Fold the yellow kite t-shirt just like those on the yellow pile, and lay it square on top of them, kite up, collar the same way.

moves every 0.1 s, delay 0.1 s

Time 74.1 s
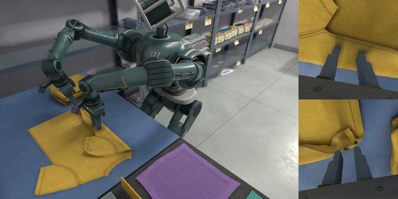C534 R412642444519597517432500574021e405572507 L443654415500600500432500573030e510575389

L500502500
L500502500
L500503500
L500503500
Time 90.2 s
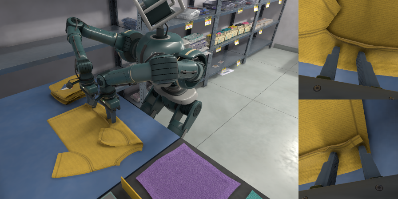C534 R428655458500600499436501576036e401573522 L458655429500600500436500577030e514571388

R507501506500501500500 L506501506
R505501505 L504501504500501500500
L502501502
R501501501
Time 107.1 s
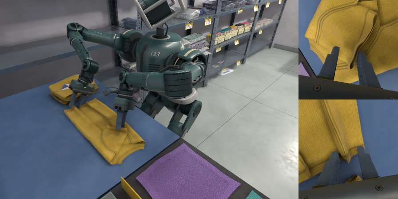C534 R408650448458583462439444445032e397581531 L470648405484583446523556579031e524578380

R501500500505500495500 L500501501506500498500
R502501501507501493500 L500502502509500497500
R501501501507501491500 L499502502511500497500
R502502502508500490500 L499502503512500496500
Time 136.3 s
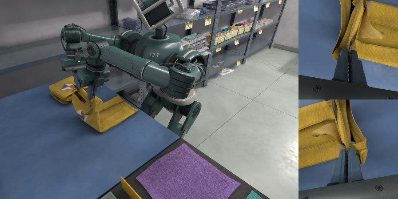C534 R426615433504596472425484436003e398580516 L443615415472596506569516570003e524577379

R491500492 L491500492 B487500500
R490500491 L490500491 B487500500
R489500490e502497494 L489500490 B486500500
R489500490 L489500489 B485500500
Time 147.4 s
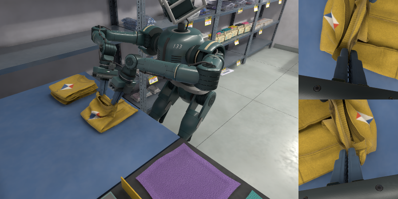C534 R445634450484588455427459446003e427588544 L461634433454588488560541569003e554587405

R509508508495502506500 L508508508494498506500
R510509509494502506500 L509508509494498506500
R509510509494502506500 L509509508494498507500
R509510508494503507500 L509510507494498507500e501501500
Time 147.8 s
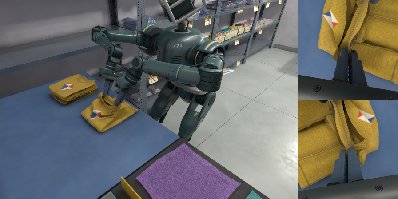C534 R448637453476583450429450451003e426590546 L465637436448583480554551567003e556588404

R509510507494503507500 L509510507494498506500
R508510507494502507500e500503498 L508509508494498506500
R508510507494502507500 L508510508494497507500
R508509507494502507500 L508510507494497507500
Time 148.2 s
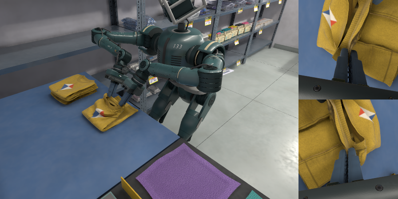C534 R452642456466575443433439459003e426592547 L468641439441575471547561564003e556589404

R508510507494502506500 L508510507494498507500
R507510507494502506500 L507510507494498506500
R507510506495502506500 L506510506494498506500
R506509505495502506500 L505509505495498506500
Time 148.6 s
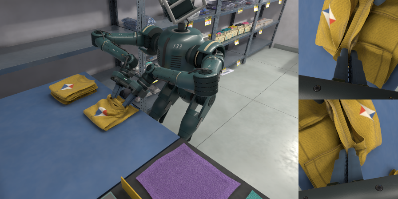C534 R455646459458566438438429467003e426596545 L471646442435566463538571559003e553593405

R504506503496501504500 L504506504496499504500
R503504502498501503500 L503504503498499502500
L502502502499499501500
hold
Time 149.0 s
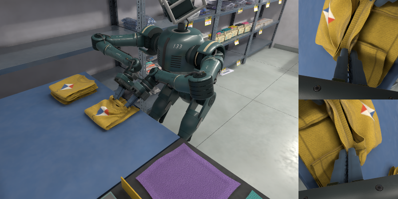C534 R457649461453560436442424472003e426599542 L473648443432560457533576556003e550596405

hold
hold
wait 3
R499498500500500500510 L499498498500500500510
R497497499500500500521 L498497497500500500520
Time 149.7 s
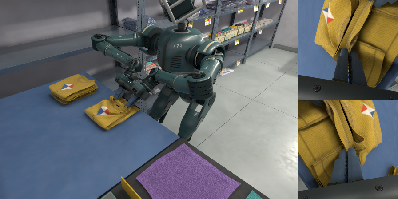C534 R457649461452560436442424472003e426599541 L473649444432560457532577556003e549597405

R496496499 L498496496
R496495499500500500521 L498495496500500500517
R496494498 L498494496
R496495498500500500508 L498495497500500500508
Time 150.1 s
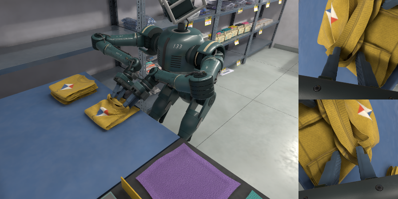C534 R456647461452560436442424472033e426598542 L473647442432560457532577556032e551595405

R498496499 L499496498
R501497501 L501497500
R504499504501499498500 L504499503502501498500
R506500506503498495500 L506500505504502496500
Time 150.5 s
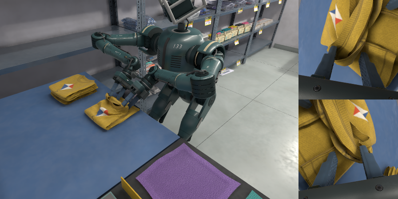C534 R455645460452560436442424472041e426597543 L472645441432560457532577556040e551594405

R507500507505498494500 L508500507505502494500
R509500508506498494500 L509500509506502493500
R510500509506498493500 L510500509507502493500e506492499
R510500510506498493500e499492507 L511500509507502493500
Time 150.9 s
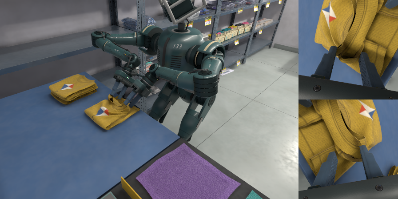C534 R458645463459567439437430466041e425596546 L475645444436567463539570560040e554593404

R510500510506498493500e500490506 L511500510506503493500
R511500509506498493500e500494504 L510500509506503493500
R509500508505498494500e500497504 L509500508505502495500
R507500506504498496500 L507500507503501496500
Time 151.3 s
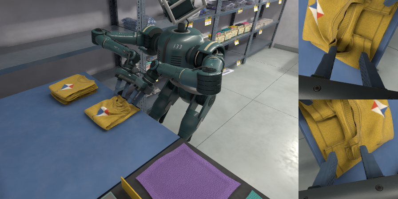C534 R462645467468576444432440458041e425593548 L480645448442577473548559564040e556590404

R504500504
L501500501501500499500
hold
hold
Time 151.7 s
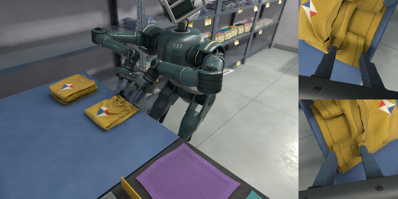C534 R464645469471579446431444455041e425592549 L482645450445580476551556566040e557590404

hold
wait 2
R500497501501501499500 L501496500500500499500
R499492502501502499503 L502491499501499498503
R498483503502503498500 L503483498502497495500
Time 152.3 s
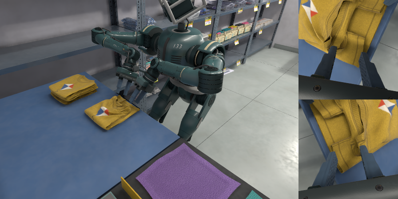C534 R464644469472580447430445455041e425592549 L482644450445580476551555566040e557589404

R497477504502505497506 L504477497504495493508
R497478503502508496500 L503478496505492492500
R498484502501511495507 L500484494506489492507
R498489501499513493500 L494489492507487493500
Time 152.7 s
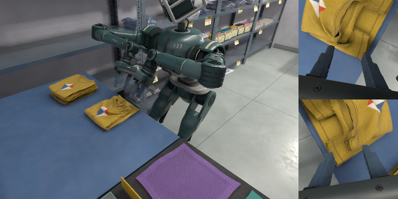C534 R463636471471582452423449460054e426587550 L483636449456587477550546574052e558584404

R498492499498515493508 L489491489507484493507
R497494498498516492500 L485493486507483493500
R498495497498515492507 L481495484507483494507
R497496497498515492500 L478496483507483494500
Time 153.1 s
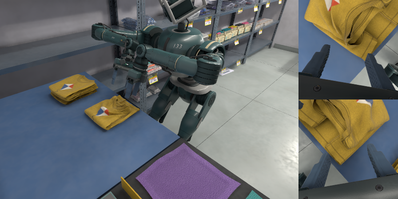C534 R462633470470585456412458479069e426586548 L478632444470593478535532588066e553582407

R497497496498516493508e501496495 L477497482507483493506
R497498495497516493500 L476498483507483493500
R497499495497515492507 L477499485507483494505
R497499495497515492500 L478499488507482495500
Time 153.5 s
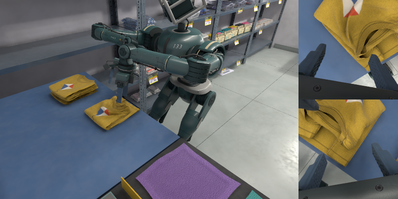C534 R461632469470587460405468501084e427585546 L469631437485597483515520597079e545582410

R497499494497516493504 L478500490506482496504
R499500491497516494500 L477501491505482498500
R499501489496516495504 L476502493504481499503
R500501487495516495500 L475504493504481499500
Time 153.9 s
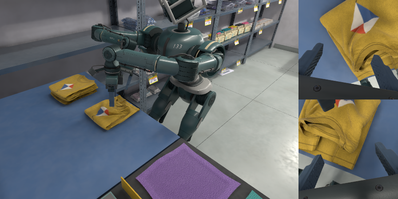C534 R460631465470588463406478525094e427586543 L459631432493599489489510599088e536584415

R500501485495516495504 L474505495504481499503
R500501482495515495500 L474507495504481499500
R499501481495515495504 L475508496504481500503
R498502480495516495500 L479509496503481500500
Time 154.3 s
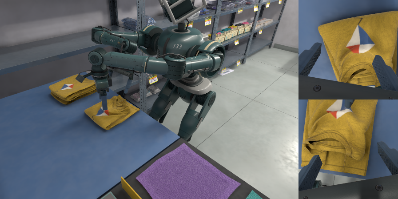C534 R460632459469588464412488547102e429587536 L448633430498600494462505593094e525586424

R496503478495516495500e506502483 L482511497503481499500
R492506477495514497500e506503484 L487513498503483499500
R489510478496512498500e505505486 L491516499503485500500
R489515479497510499500 L495522498501490501500
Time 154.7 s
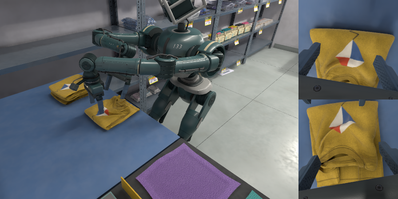C534 R458634450466587465424497565103e432589529 L442638429500600499440501580094e517590433

R490517481497508499500 L497527498500494500503
R493514486498505500500 L499524499500496500500
R495508492499502500500 L499515500
R498503496499501500500 L500506500
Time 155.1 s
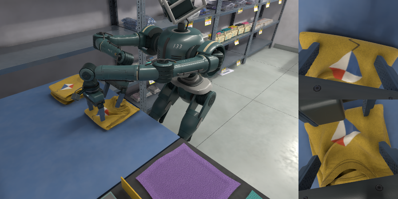C534 R454640442464587467432499573103e434592524 L441648429500600500432500574097e516595433

hold
L500500500500500500497
hold
hold
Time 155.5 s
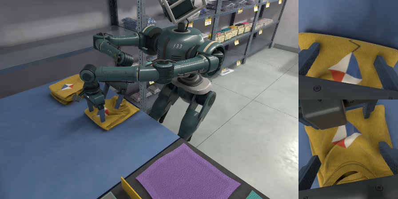C534 R454640442464587466432500573103e434593523 L441649429500600500432500574094e516596433

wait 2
L500503500
L501506500
L501508500500499500503
L500507500
